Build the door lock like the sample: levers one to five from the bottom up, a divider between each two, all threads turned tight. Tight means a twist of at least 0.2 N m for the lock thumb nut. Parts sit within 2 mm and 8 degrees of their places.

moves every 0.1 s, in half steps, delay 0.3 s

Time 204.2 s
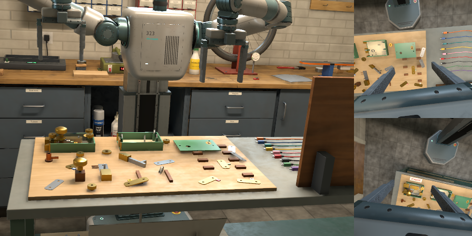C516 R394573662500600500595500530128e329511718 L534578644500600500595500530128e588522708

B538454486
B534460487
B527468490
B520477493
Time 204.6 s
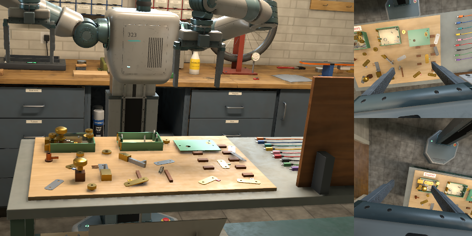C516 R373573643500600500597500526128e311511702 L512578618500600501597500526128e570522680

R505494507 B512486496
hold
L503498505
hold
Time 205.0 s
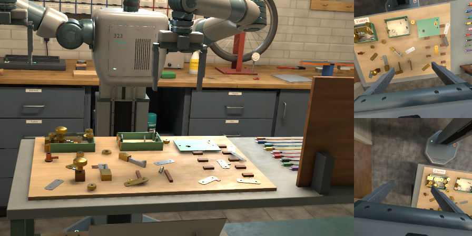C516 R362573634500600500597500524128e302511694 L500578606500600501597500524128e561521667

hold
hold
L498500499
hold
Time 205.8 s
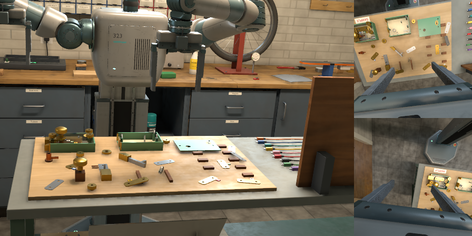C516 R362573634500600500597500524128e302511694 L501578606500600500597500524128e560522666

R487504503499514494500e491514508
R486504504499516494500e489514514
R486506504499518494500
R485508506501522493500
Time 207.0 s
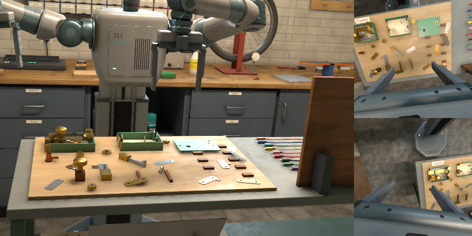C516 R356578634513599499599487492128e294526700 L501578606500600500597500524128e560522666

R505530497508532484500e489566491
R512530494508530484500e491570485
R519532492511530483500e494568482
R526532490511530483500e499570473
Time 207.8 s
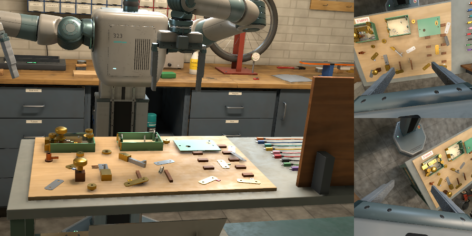C516 R359587631531595501586472457128e291546698 L501578606500600500597500524128e560522666

R560520477514522489500e522568435
R567516475515520491500e527558429
R575512474515518491500e534548420
R575508474514516496500e537536419
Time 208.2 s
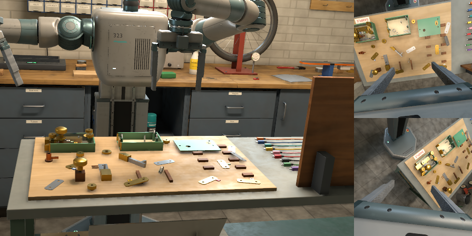C516 R366592628538592504577470444128e293557691 L501578606500600500597500524128e560522666

R577502475514516499500e540526419
R579496476513514500500e543516419
R579492476512514502500e547512420
R579490479512512504500e551504418
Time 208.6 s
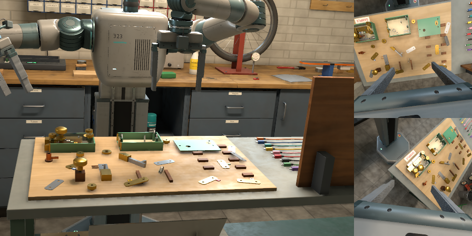C516 R378594623542590508570473434128e298563679 L501578606500600500597500524128e560522666

R578486481509512508500e550492422
R575484481508512509500e551482425
R572480481506512512500e555474426
R568476483506512512500e554468430
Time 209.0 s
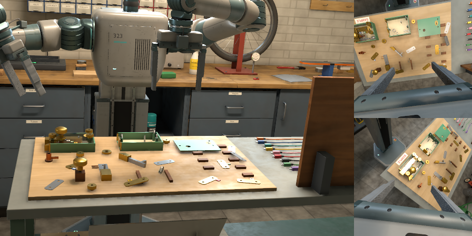C516 R392593619540591511565480427128e306564666 L501578606500600500597500524128e560521666

R564476485504512514500e553460435
R557476487503514515500e551458441
R550476486500516518500e553450448
R541476487499518520500e548450454
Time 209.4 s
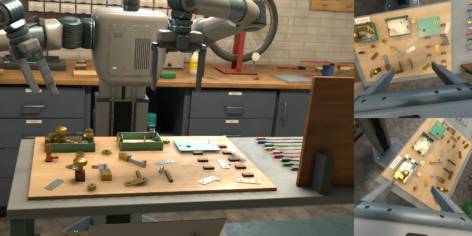C516 R401590616535593512562487423128e314559655 L501578606500600500597500524128e560521666

R534480487499518520500e546448460
R527480486498520522500e545446464
R518482484498522522500e540448470
R511484483498524522500e539446475
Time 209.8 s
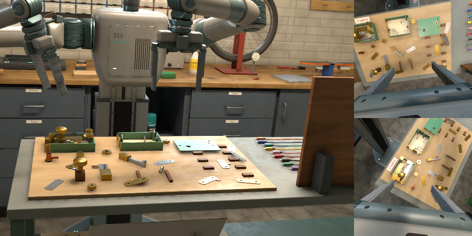C516 R409587613525596509555494416128e322551647 L501578606500600500597500524128e560522666

R505488484496526520500e535452479
R500488484496526520500e528458484
R495488483495526519500e526460487
R491490485496524517500e524464489
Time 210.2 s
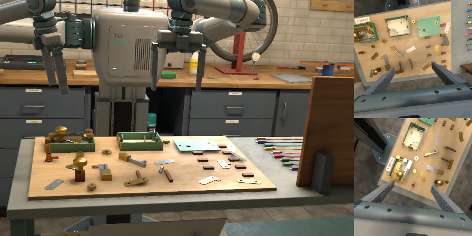C516 R410585610516599506545499411128e327542643 L501578606500600500597500524128e560521666

R490490487495522516500e523466491
R492492488496518515500e519472492
R492492491496516512500e515478494
R494494495497512507500e514480496
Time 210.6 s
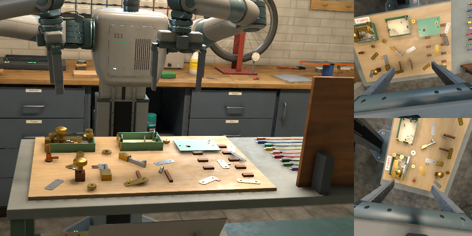C516 R409583607506600503532501405128e331536642 L501578606500600500597500524128e560521666

R495494496498508506500
hold
R500496500499502502500
hold
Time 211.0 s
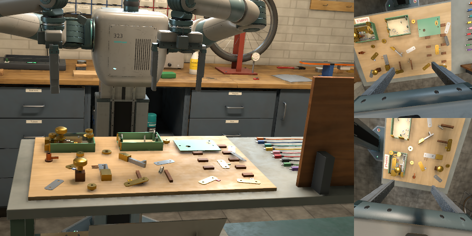C516 R408583606501600501525500403128e332533642 L501578606500600500597500524128e560521666

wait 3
R502498504
R503496505
R504496508
hold
R503496505
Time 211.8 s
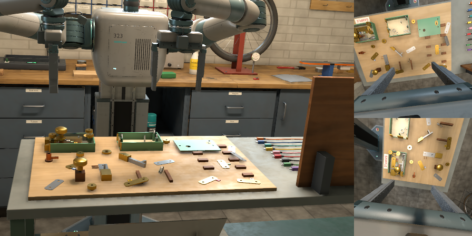C516 R408582606500600500524500403128e332532642 L501578606500600500597500524128e560521666

hold
hold
R514498496500500500460 L511498496500494500460
R529498487500500500460 L523498488500486500460
R556498469500500500460 L547500471500468500460
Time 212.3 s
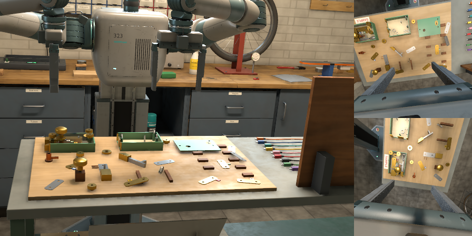C516 R408582606500600500524500403128e333532642 L501578606500600500597500524128e560521666

R584500450499500502469 L568504455500450500460
R611510433 L582516443500430500460
R627522423 L589532438498414499484
R631542421 L584552444498406499500
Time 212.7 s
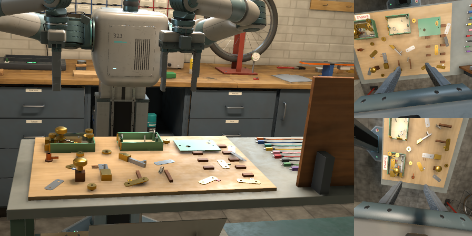C516 R415582602500600500524500403057e339531637 L506578602500600501593500537054e561522666

R627562423 L572568453498402499500
R614588430e624536452 L556580463498402499500
R599608439 L545586470498402499500
R580628449 L535592477498402499500e502542491
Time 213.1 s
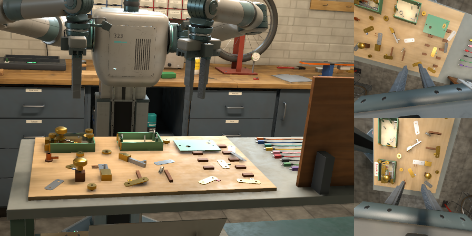C516 R432586591500600501524501403057e360533627 L518584593500600501569499572038e562526666

R562640462 L528594481497402500500
R541640474 L524598486498402499500
R525632485 L519602490498402499500
R513612493 L515606491498402499500
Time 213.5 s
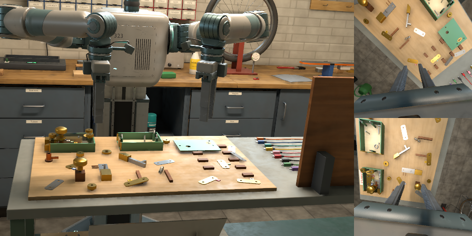C516 R448604581499600501524501403057e375541622 L526598588500600501522499598038e563532665

R507590498 L511608496498406499500
R503564500 L508606496497414500500
R502542501 L506600499499424502500
R500522503 L504588501499438502500
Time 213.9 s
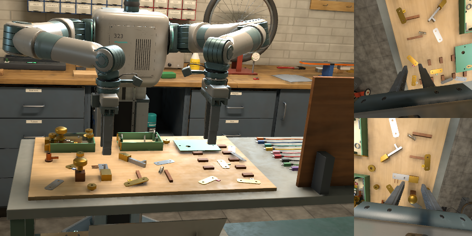C516 R453624578499600500524500403057e379552620 L529615586500600500468500595038e564540663

L503574503500452500500
L500554503498470499500
R499498502 L499536502500484500500
L499518502
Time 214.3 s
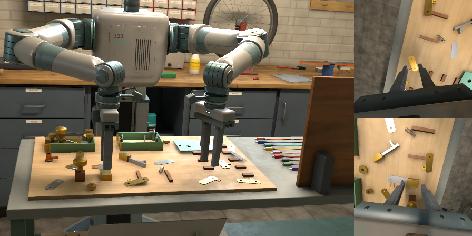C516 R453631578500600500524500403057e379555620 L530631585500600500433500574038e564548662

L499506502500498500500
hold
hold
hold
